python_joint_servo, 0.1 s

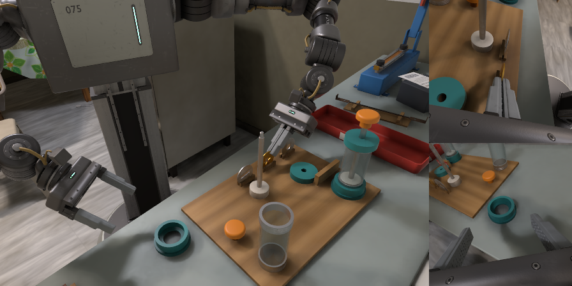R joints 37 32 -39 119 -59 -28 -109, 512 -60 90, 42 73 -54, 87 -50 0, 92. L joints 72 80 -97 116 -31 16 -126, 430 335 56, 25 -70 -67, -94 -34 0, 1. Torso joints 711. Camera 988 -2 544, -78 25 -58, 34 94 -5
right.servo_j([0.648, 0.567, -0.680, 2.082, -1.033, -0.482, -1.894])
right.gripper.move(0.092)
left.servo_j([1.258, 1.402, -1.693, 2.025, -0.533, 0.282, -2.193])
left.gripper.move(0.001)
torso.move(0.711)

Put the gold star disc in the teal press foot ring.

right.servo_j([0.648, 0.567, -0.679, 2.083, -1.032, -0.483, -1.896])
left.servo_j([1.269, 1.408, -1.686, 2.032, -0.546, 0.286, -2.184])
left.gripper.move(0.000)
